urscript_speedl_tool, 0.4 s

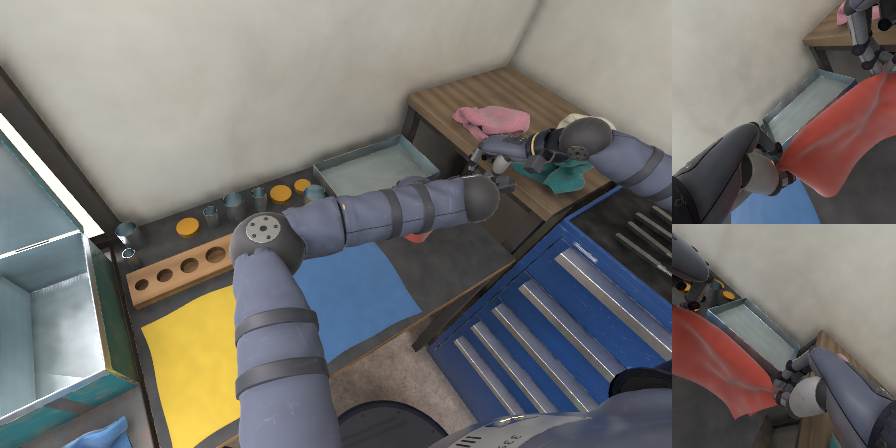R 369 503 538, -6 99 8, -61 -10 79, 0, tips 17 41 123, 24 54 125, 6 53 125, -10 43 56, -21 42 51. L 199 530 438, -4 100 8, 39 9 -91, 0, tips 15 -34 125, 23 -48 125, 7 -50 126, -10 -43 56, -22 -42 51. Base. Camera 665, 6 80 60, 100 -8 0

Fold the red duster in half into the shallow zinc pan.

speedl(in_tool([0.000, 0.000, 0.000, 0.00, 0.00, 0.00]), a=5) # right
rq_move(255) # right
set_thumb([0.000, 0.000, 0.000]) # right
set_index([0.000, 0.000, 0.000]) # right
set_middle([0.000, 0.000, 0.000]) # right
set_ring([0.000, 0.000, 0.000]) # right
set_little([0.000, 0.000, 0.000]) # right
speedl(in_tool([0.000, -0.001, -0.003, 0.01, 0.00, 0.00]), a=5) # left
rq_move(255) # left
set_thumb([0.000, 0.000, 0.000]) # left
set_index([0.000, 0.000, 0.000]) # left
set_middle([0.000, 0.000, 0.000]) # left
set_ring([0.000, 0.000, 0.000]) # left
set_little([0.000, 0.000, 0.000]) # left
set_base([0.000, 0.000, 0.000])
